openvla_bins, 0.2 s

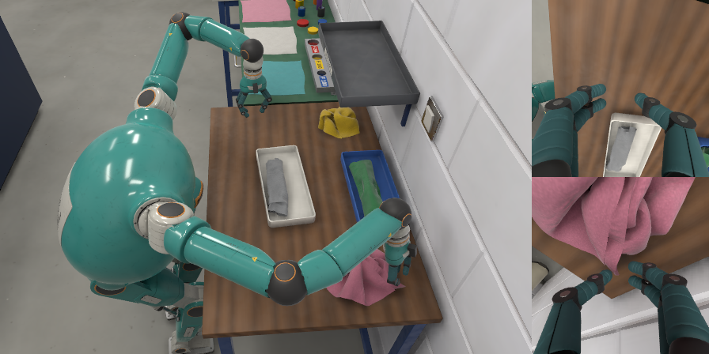R 351 259 1106, 23 75 62, 50 -64 58, 22, tips 0 -20 145, 12 19 147, -12 19 147. L -42 -235 1476, 0 67 74, 97 -17 15, 40, tips 0 29 145, 12 -28 147, -12 -28 147. Base. Camera 1045, -1 -68 -74

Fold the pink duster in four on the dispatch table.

128 135 131 128 128 128 45 128 128 128 128 128 128 128 128 128 128 128 128 128 128 128 81 128 128 128 128 128 128 128 128 128 128 128 128
